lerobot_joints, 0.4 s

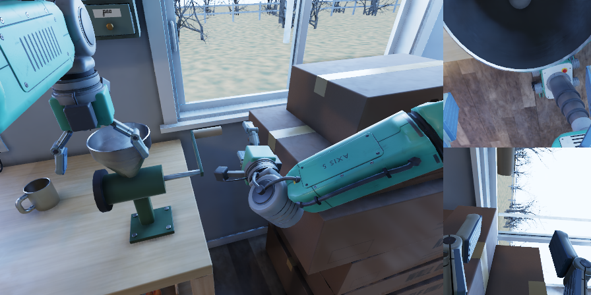R joints 145 0 43 108 -136 -73 52, 621 -76 1150, 99 -15 -1, -1 -15 99, 72. L joints 154 -3 5 61 0 -92 6, 544 229 1211, 0 0 -100, 0 -100 0, 116. Torso joints 220. Camera 156 132 1456, 80 -25 -54, -31 -95 -3
{"right_j1.pos": 144.9, "right_j2.pos": -0.1, "right_j3.pos": 42.7, "right_j4.pos": 108.1, "right_j5.pos": -136.1, "right_j6.pos": -72.7, "right_j7.pos": 51.8, "right_grip.pos": 62, "left_j1.pos": 154.2, "left_j2.pos": -3.2, "left_j3.pos": 5.4, "left_j4.pos": 61.4, "left_j5.pos": 0.5, "left_j6.pos": -92.4, "left_j7.pos": 6.2, "left_grip.pos": 100, "t1.pos": 219.6}

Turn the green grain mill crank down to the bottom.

{"right_j1.pos": 137.2, "right_j2.pos": -6.4, "right_j3.pos": 35.1, "right_j4.pos": 101.3, "right_j5.pos": -155.5, "right_j6.pos": -73.6, "right_j7.pos": 57.2, "right_grip.pos": 62, "left_j1.pos": 154.3, "left_j2.pos": -3.2, "left_j3.pos": 5.4, "left_j4.pos": 61.5, "left_j5.pos": 0.5, "left_j6.pos": -92.4, "left_j7.pos": 6.2, "left_grip.pos": 100, "t1.pos": 219.6}
